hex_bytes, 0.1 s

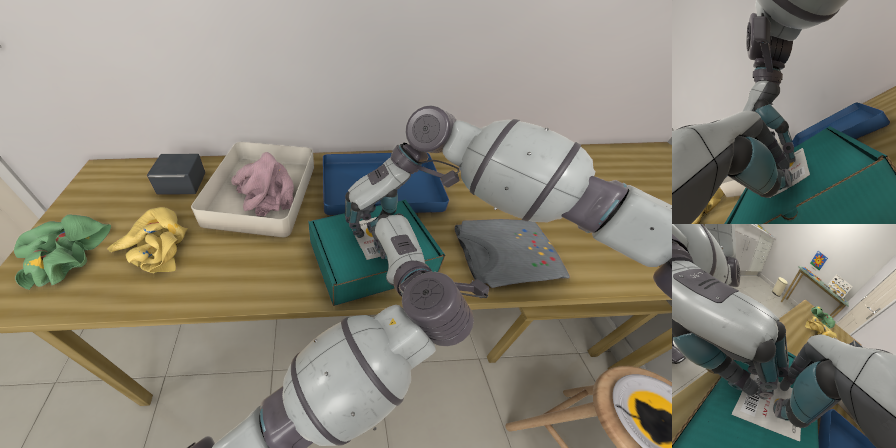R 74 533 506, 1 100 2, -98 1 -20, 6, tips 21 40 153, 23 78 155, 9 54 93. L 99 533 459, -17 81 56, 26 58 -77, 0, tips 21 -49 152, 24 -71 155, 9 -54 93. Base. Head -5 46. Camera 1435, 0 71 70, 100 0 0

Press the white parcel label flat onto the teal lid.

7DD80281E800800800F40800800800800800800800800800800800800800800800D0380C8047FF800800800800800800800800800800800
